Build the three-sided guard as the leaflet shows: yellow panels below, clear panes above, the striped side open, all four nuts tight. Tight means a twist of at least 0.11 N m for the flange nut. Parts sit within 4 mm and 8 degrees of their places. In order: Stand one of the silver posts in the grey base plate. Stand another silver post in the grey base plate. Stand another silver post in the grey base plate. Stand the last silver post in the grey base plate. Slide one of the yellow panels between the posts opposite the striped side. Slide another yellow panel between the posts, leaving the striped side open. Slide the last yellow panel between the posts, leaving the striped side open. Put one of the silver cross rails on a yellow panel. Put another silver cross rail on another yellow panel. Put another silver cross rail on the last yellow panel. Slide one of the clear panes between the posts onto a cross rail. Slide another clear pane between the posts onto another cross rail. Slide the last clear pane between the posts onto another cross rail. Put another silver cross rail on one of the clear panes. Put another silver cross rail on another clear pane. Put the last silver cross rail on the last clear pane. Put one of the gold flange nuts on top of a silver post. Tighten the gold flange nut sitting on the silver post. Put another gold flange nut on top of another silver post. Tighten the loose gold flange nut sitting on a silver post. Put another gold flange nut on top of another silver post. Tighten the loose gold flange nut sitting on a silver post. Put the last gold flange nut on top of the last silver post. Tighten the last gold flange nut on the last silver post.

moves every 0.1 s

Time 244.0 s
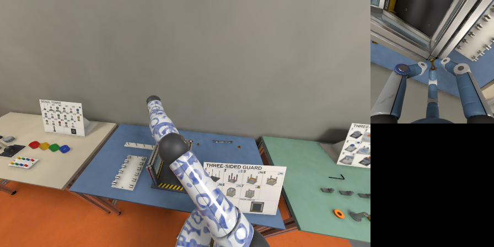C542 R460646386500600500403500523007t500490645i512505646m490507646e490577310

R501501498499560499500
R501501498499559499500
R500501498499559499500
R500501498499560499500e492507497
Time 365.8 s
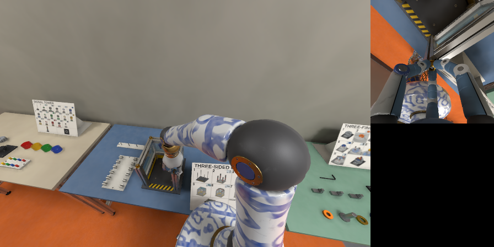C542 R486645328501600500599499514007t500488646i510505646m489507646e527534277

R501500499500556500500t500503499i496498499m504497498
R501500499500553500500t500499500i501500500m500501500
R500500499500534499500t500499500i501501500m499501500
Rt500499499i501501499m498501499
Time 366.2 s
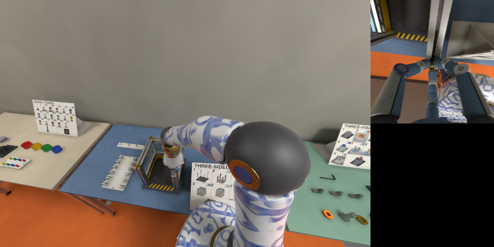C542 R486645328500600500585500447011t500486647i512505646m489508646e526534276

Rt500499499i501502499m497501499
Rt500497500i502503500m497501500
R501499500500496500500t500497500i502503500
R501498500500477500500i501501500
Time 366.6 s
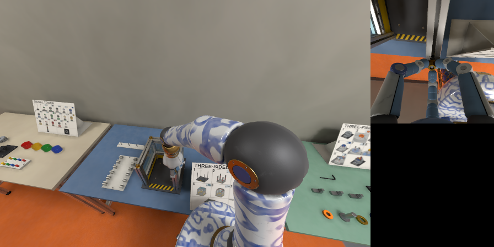C542 R486645328501600500585499448016t500483646i514508646m486509646e526534276

R500497500500455501500i501501501
R500498500500445501500t500499500i501500501m499500501
R500499500500443500500i501501501
R500500500500442500500i501500500
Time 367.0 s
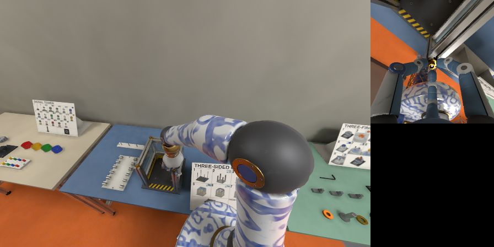C542 R486645328501600500598499518019t500482646i515509647m485509647e527534276

R500500500499443500500m499500500
R500500500499443500500i501500500
R500499500499442501500
R500499499500443501500
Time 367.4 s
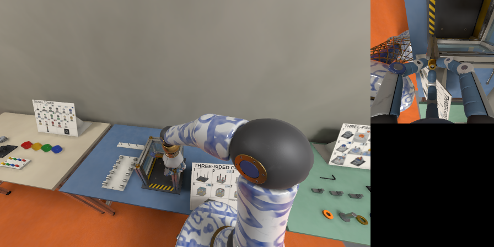C542 R486645328501600499552500586020t500482646i516509647m484509647e528534278

R500500500500443500500
R500500500500443500500
R500500500499443500500
R501500500499442500500
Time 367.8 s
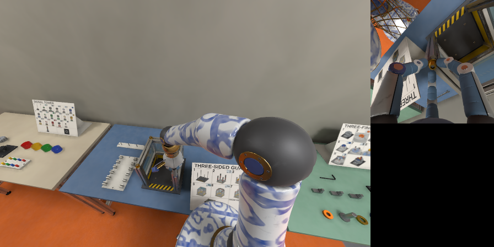C542 R486645328501600499470501595020t500482646i516509647m484509647e530534279

R501500500499443500500
R500500500500443501500
R500500500500443501500
R501499500500443500500
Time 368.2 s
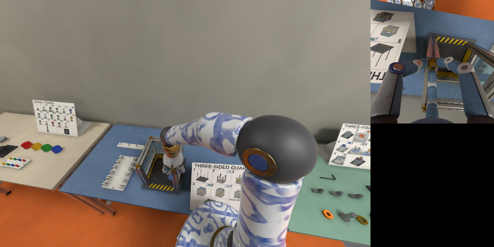C542 R486645328501600500409501541020t500482646i516509647m484509647e531534280

R501500500499443500500
R500500500499443500500
R500500500500443500500e508502508
R500499500500442500500
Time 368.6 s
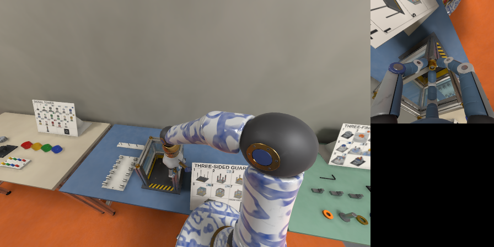C542 R486645328501600500409501459020t500482646i516509647m484509647e534535282

R501500500500443500500
R500500500499443501500
R500500500499443501500
R500500501500443500500
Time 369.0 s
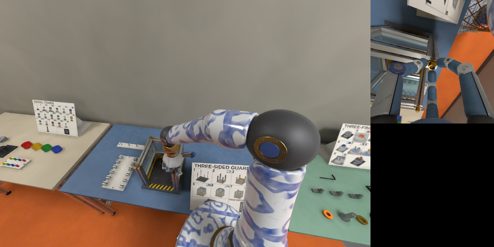C542 R486645328501600499470500405020t500482646i516509647m484509647e538536285

R500500500500447500500t500502500i498499500m503499500
R500501500500467500500t500504500i496498500m504498500
R500502500500487500500t500504500i496498500m504498500
Rt500504500i495498500m505497500
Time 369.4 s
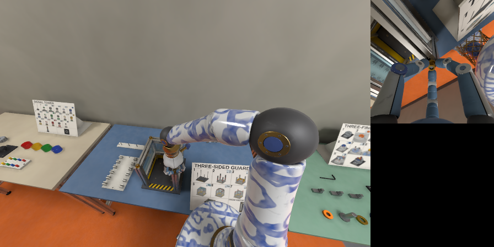C542 R486645328501600500521500402014t500485646i513507647m487508647e540537288

R500500500500504500500t500504500i495498500m505497500
R501500500500524500500t500501500i498499500m501499500
R501500500500544500500t500503498i496497497m505497496
R500500500501554500500t500507496i492495494m510493493
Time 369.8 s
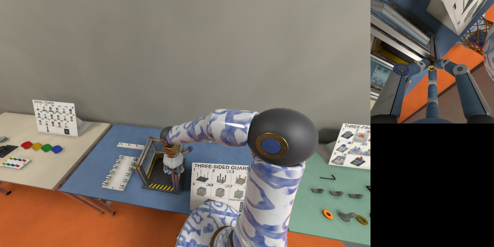C542 R486645328501600499489500401010t500486647i510506647m488508647e538536287

R500500500501556500500t500511494i487493491m514490490
R501500500500556500500t500511494i486493491m515489490
R501499500500557500500t500511494m516489489
R501499500500556499500
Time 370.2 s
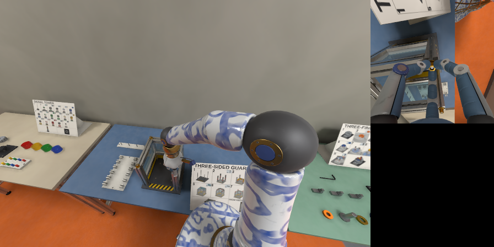C542 R486646328500600500419500442008t500488645i509506645m489507646e535535283

R501499500500556499500
R501499500500556499500t500510495m516489489
R501499500500556499500
R501499500500556500500
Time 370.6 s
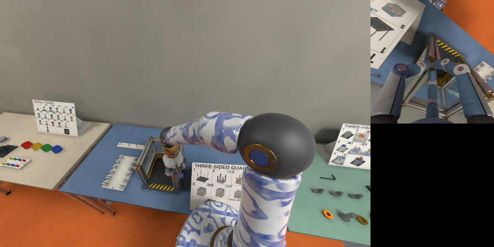C542 R486646328501600500402501520008t500488645i510506645m489507646e532535281

R501499500500556500500
R501499500500557499500
R501499500500556499500
R501499500500556500500
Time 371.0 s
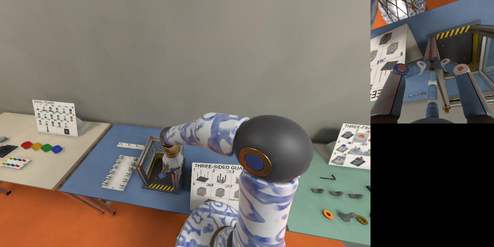C542 R486646328501600499448501586008t500488645i510506645m489507646e530535280

R502499500500556500500
R502499499500556500500i485494492m516488490
R501499499500556500500
R501500499500557500500
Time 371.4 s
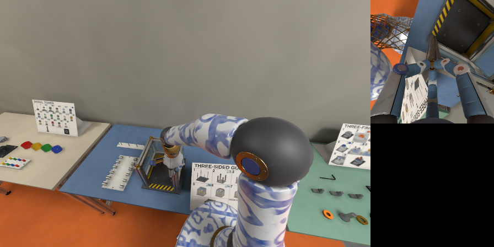C542 R486646328500600499529500596007t500488646i510506646m490507646e529534278

R501500500500556499500
R501500499500556499500
R501500499500556500500
R501500499500556500500
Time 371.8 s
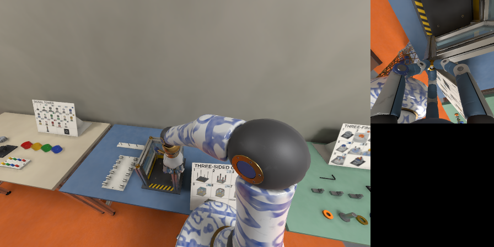C542 R486646328500600499590500544007t500488646i510505646m490506646e527534277

R501500500500557499500t500508496i489496494m511492493
R501500500500557499500t500503499i496499498m504497498
R500500500501552500500t500499500i501500500m500501500
R500500500501533500500i501501500m499501500
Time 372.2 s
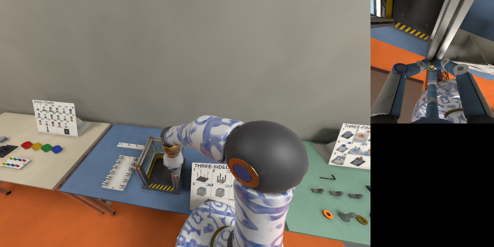C542 R486646328500600500594500465009t500486646i511505646m489507646e526534276

Rt500499500i502501500m499501500
Rt500498500i502502500m498500500
Rt500497500i502502500m498500500
Rt500498499m498500499
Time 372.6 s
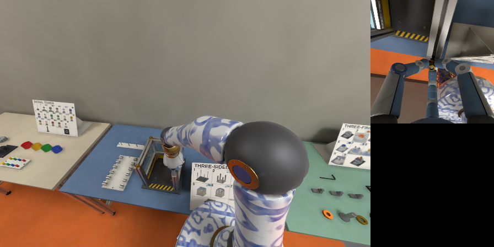C542 R486646328500600500589500455014t500484646i513507646m487508647e525534276

R500499500500496500500i502501500m498501500
R500498499499477500500t500499500i502501500m498501500
R500497499499455499500
R500498500500445500500t500499501i501501500
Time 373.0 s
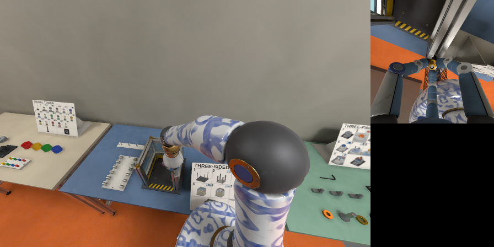C542 R486645328501600499599499487018t500482646i515508646m485509646e526534276

R500499500500443500500
R500500500499443500500m499500500
R500500500499443500500
R500500500499442501500
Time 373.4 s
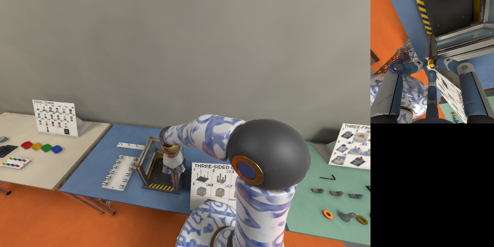C542 R486645328502600499576499565019t500482647i515509646m484509646e527534277

R500499499500442501500
R500500499500443500500
R500500500500443500500
R501500500499443500500
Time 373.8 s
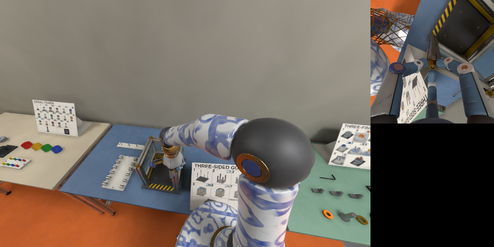C542 R486645328501600500501500600020t500482647i515509646m484509646e529534278

R501500500499443500500
R500500499499443500500
R500500499499443501500
R501500500499442501500
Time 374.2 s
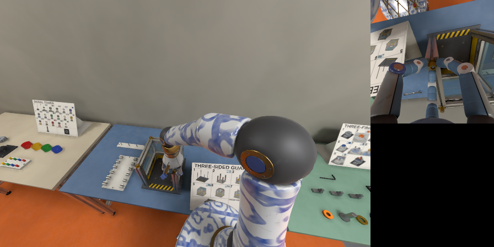C542 R486645327501600500426501567020t500482647i515509646m484509646e531534279

R501499500500443500500
R500499500500442500500
R500500500500442500500
R500500501499443500500
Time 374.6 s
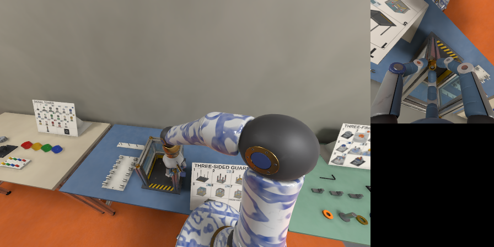C542 R486645328501600500401501489020t500482647i515509646m484509646e533535281

R500500501499443500500
R500500500500443501500
R500500500500443501500
R500500500500443500500
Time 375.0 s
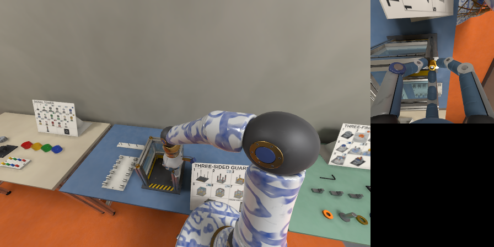C542 R486645328500600499442500418020t500482647i515509646m484509646e535535283

R500500501500442500500e510503510
R500499500499443500500
R500500500499447500500t500503500i499499500m502499500
R500501500500466501500t500505500i497498500m504498500
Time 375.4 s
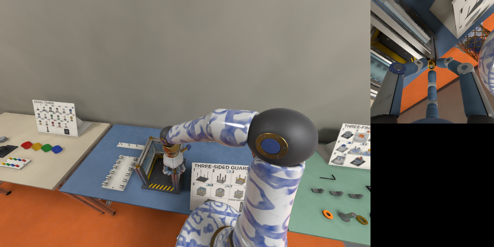C542 R486645328501600499521499402019t500482647i515509646m484509646e539537288

R500502500500487501500t500505500
Rt500505500i497498500m504498500
R500501500500504500500t500501500i496498500m504498500
R500500500500524500500m502499500
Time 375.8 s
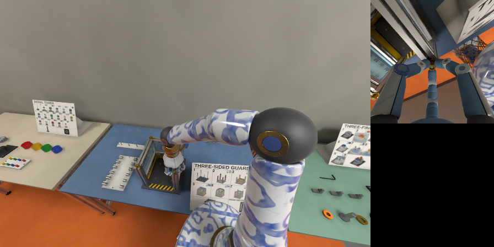C542 R486646328500600499530499405011t500487647i512506646m488507647e540537288

R501500499500544499500t500499500i496498501m500500499
R501500499500554499500t500507497i495498497m506496496
R500500500501556500500t500512494i490495493m512491492
R500500500501556500500t500516492i486493490m517488490
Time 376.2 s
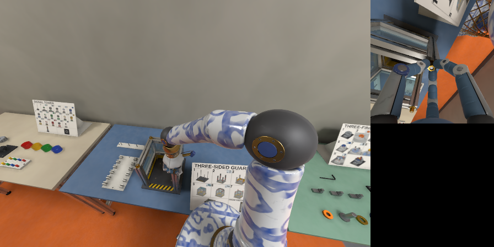C542 R486646328500600499460500408009t500487647i510505646m489508646e536536285

R500499500500556500500m516488490
R500499500500556499500
R501499500500556499500m515487490
R501499499500556500500m514486490
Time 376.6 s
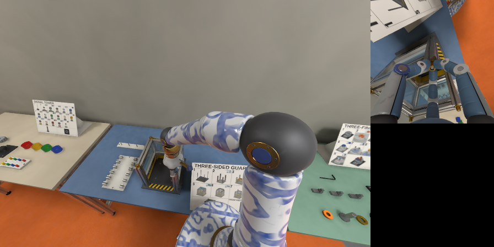C542 R486646328500600500405500467008t500488646i510505646m490509646e533535282

R501500499500556500500
R500500500500556499500
R501500500500556499500
R501500500500556499500
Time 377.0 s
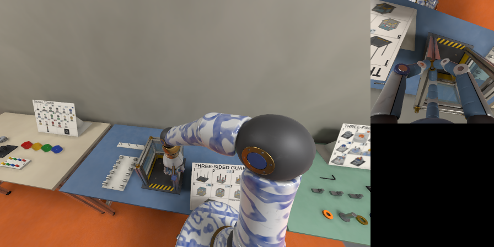C542 R486646328501600500412500548008t500488646i510506646m489508646e531535280

R501500500500556500500
R501500500500556500500
R501499500500556500500
R501499500500556499500t500512494i485493491m514485490
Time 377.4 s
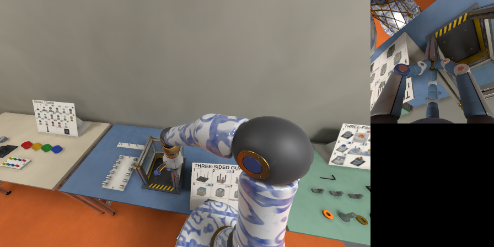C542 R486646328501600500475500597008t500488646i510506646m490508646e529534279

R501500500500556499500
R501500500500556500500
R501500499500556500500
R501500499500556500500
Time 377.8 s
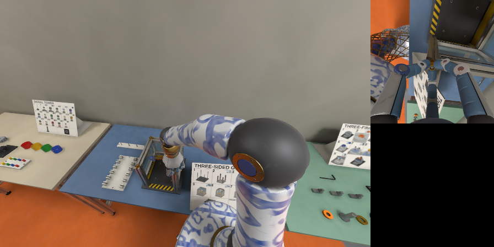C542 R486646328501600499554500584007t500488646i510506646m490506646e527535278

R501500499501556500500
R501500499501556500500
R501500500500557499500t500510495i489494493m510491493
R501500500500556499500t500504498i496498498m504497498
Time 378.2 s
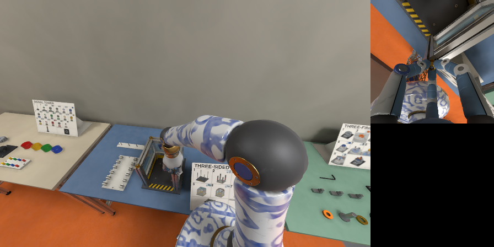C542 R486646328501600499599499516008t500488647i510506646m489506646e526535277

R501500500500552500500t500499500i501500500m500501500
R501500499501533500500i501501500m499501500
R501500500500512500500t500499500i502502500m498501500
R500500500500502500500t500499500i502502500m498501500
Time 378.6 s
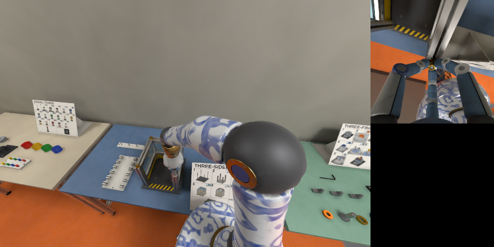C542 R486646328501600499594499467012t500485647i512506646m488507647e525534276

Rt500497499i503503500m496501500
Rt500497499i502501500m497501500
hold
R500499500500496500500i501500500m499501500
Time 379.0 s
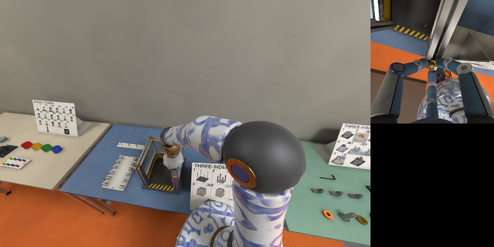C542 R486646328501600499594499467018t500482646i514508646m485508647e525534276

R500498500500476500500i501501500
R500497500500455500500
R500498500500445500500i501501501
R500499500500443501500
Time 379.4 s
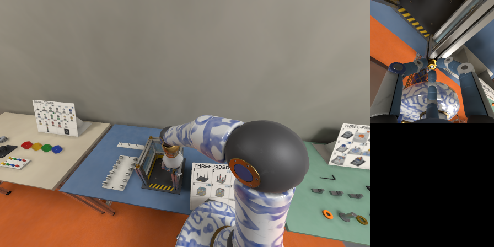C542 R486645328501600500598499520019t500482646i515509646m485509647e526534277

R500500500500442501500
R500500500499443500500
R500500500499443500500
R500500500499443501500
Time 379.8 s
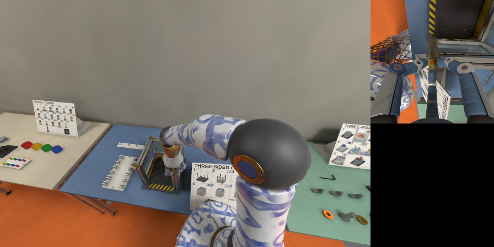C542 R486645328501600500550500587020t500482646i516509647m485509647e528534278

R500500499500442501500
R500500499500443500500
R500500500500443500500
R500500500499443500500
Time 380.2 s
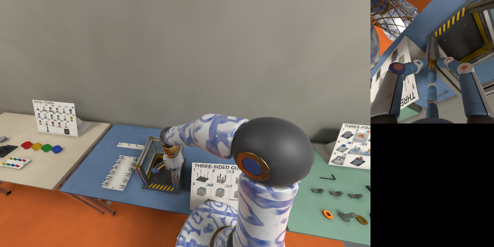C542 R486645328501600500468500595020t500482646i516509647m485509647e529534279

R501500500499443500500
R501499500499443500500
R500500500499443501500
R500500500499442501500
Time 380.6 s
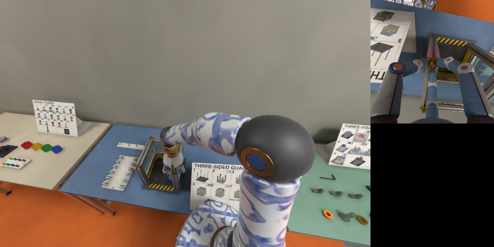C542 R486645328501600499408501539020t500482646i516509647m485509647e531535280

R501500500500443500500
R500499500500443500500
R500500500500443500500
R500500500499442500500
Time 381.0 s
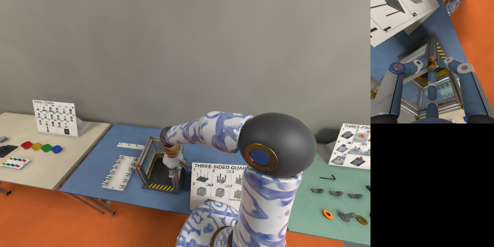C542 R486645328501600499410501457020t500482646i516509647m485509647e533535282

R500500500499443500500
R500500501500443501500
R500500501500443501500
R500499500500443500500
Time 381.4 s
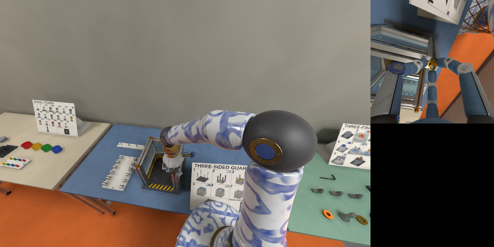C542 R486645328501600499472500404020t500482646i516509647m485509647e536536285

R500499500499442500500
R500500500499447500500t500502500i497498500m502499500
R500501500500466501500t500504500i495497500m504498500e509503508
R500502500t500504500
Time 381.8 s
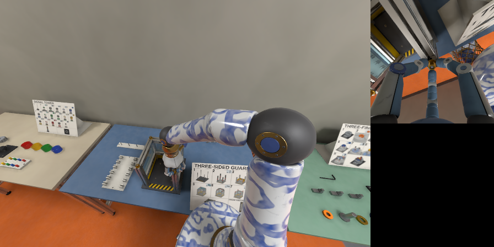C542 R486645328501600499542499409016t500483646i514508647m486508647e539537288

R501502500500498500500t500504500i495497499m504497500
R500501500500502500500t500504501i496498500m504497500
R500500500500510500500t500502501i497498500m500500499
R500500500500521500500t500507496i489494494m511494494
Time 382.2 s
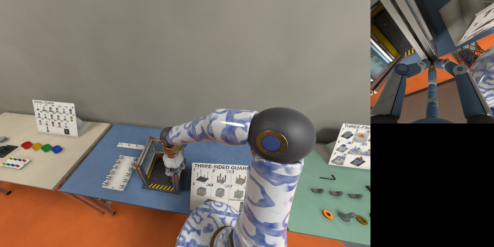C542 R486646328501600500538499408010t500487648i511506648m488507647e539537288

R500500500500537500500t500515490i479488485m521488485
R500500499500551499500t500519488i476487481m524485482
R500500499500558499500t500519488i475486480m524485481
R501500500501560500500t500521487i472485477m527484479
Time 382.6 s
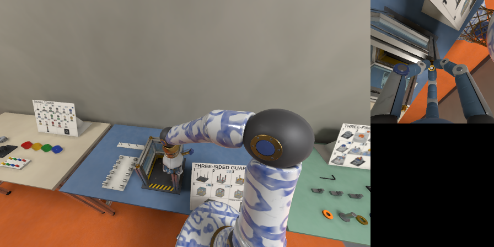C542 R486646328501600499472499404007t500488646i510505647m490506646e536536286

R501500500501560500500t500522485i470484475m528483477
R501499500501560499500t500523485i470483474m529483477
R501499500500560499500m530483476
R500500500501560499500t500523485i470481472m530483475
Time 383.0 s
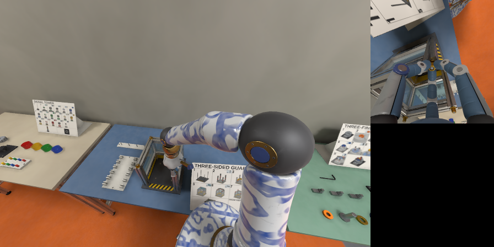C542 R486646328501600499408500460006t500489645i509506647m489506646e533535283

R501500500501560499500
R501500500501560500500
R501500500500559500500m531483475
R501500500500560499500
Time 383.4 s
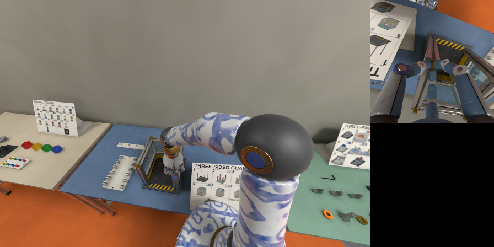C542 R486646328500600499411500546006t500489645i509506647m489506646e531535281

R501500500500559499500
R501500500501559499500
R501500500500560499500
R501500499500560499500
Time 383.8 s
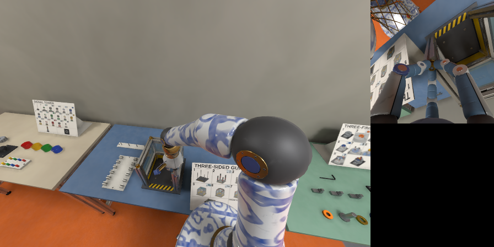C542 R486646328500600500479500598006t500489645i509506647m490506646e529535279

R501500499500558499500
R501500499500554499500
R501500499500547499500
R501500499499539499500
